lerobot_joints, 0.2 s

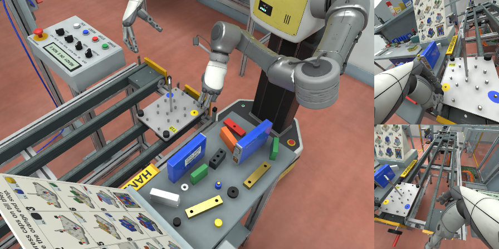R joints 44 65 -22 105 -97 82 -127, 564 -229 173, -25 46 -85, 96 -1 -29, 104, tips 9 -10 133, 25 112 135, 7 113 135, -11 113 131. L joints 80 40 -88 132 50 -107 157, 551 64 69, 15 -15 -98, -71 -71 0, 13, tips 16 -36 134, 26 -66 136, 7 -65 135, -11 -47 60. Torso joints 703. Base. Camera 1049 573 815, -41 -48 -78, -77 64 0
{"right_j1.pos": 43.6, "right_j2.pos": 64.9, "right_j3.pos": -21.8, "right_j4.pos": 104.8, "right_j5.pos": -96.7, "right_j6.pos": 82.3, "right_j7.pos": -127.2, "right_grip.pos": 100, "right_thumb_x.pos": 8.8, "right_thumb_y.pos": -9.9, "right_thumb_z.pos": 133.1, "right_index_x.pos": 24.9, "right_index_y.pos": 112.2, "right_index_z.pos": 134.9, "right_middle_x.pos": 6.5, "right_middle_y.pos": 112.7, "right_middle_z.pos": 135.3, "right_ring_x.pos": -11.4, "right_ring_y.pos": 113.1, "right_ring_z.pos": 131.3, "left_j1.pos": 79.9, "left_j2.pos": 40.3, "left_j3.pos": -88.3, "left_j4.pos": 132.1, "left_j5.pos": 50.0, "left_j6.pos": -107.4, "left_j7.pos": 156.8, "left_grip.pos": 12, "left_thumb_x.pos": 16.2, "left_thumb_y.pos": -36.5, "left_thumb_z.pos": 134.1, "left_index_x.pos": 25.5, "left_index_y.pos": -65.8, "left_index_z.pos": 135.6, "left_middle_x.pos": 6.6, "left_middle_y.pos": -64.8, "left_middle_z.pos": 134.6, "left_ring_x.pos": -10.8, "left_ring_y.pos": -46.7, "left_ring_z.pos": 60.4, "t1.pos": 702.8, "forward.pos": 0.0, "left.pos": 0.0, "turn_left.pos": 0.0}

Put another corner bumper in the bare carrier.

{"right_j1.pos": 43.6, "right_j2.pos": 64.9, "right_j3.pos": -21.8, "right_j4.pos": 104.8, "right_j5.pos": -96.7, "right_j6.pos": 82.3, "right_j7.pos": -127.2, "right_grip.pos": 100, "right_thumb_x.pos": 8.8, "right_thumb_y.pos": -9.9, "right_thumb_z.pos": 133.1, "right_index_x.pos": 24.9, "right_index_y.pos": 112.2, "right_index_z.pos": 134.9, "right_middle_x.pos": 6.5, "right_middle_y.pos": 112.7, "right_middle_z.pos": 135.4, "right_ring_x.pos": -11.4, "right_ring_y.pos": 113.0, "right_ring_z.pos": 131.4, "left_j1.pos": 79.6, "left_j2.pos": 40.2, "left_j3.pos": -88.6, "left_j4.pos": 132.1, "left_j5.pos": 49.7, "left_j6.pos": -107.2, "left_j7.pos": 156.8, "left_grip.pos": 0, "left_thumb_x.pos": 16.2, "left_thumb_y.pos": -56.5, "left_thumb_z.pos": 127.1, "left_index_x.pos": 23.4, "left_index_y.pos": -53.5, "left_index_z.pos": 131.5, "left_middle_x.pos": 6.0, "left_middle_y.pos": -56.4, "left_middle_z.pos": 131.1, "left_ring_x.pos": -10.8, "left_ring_y.pos": -46.7, "left_ring_z.pos": 60.4, "t1.pos": 702.8, "forward.pos": 0.0, "left.pos": 0.0, "turn_left.pos": 0.0}
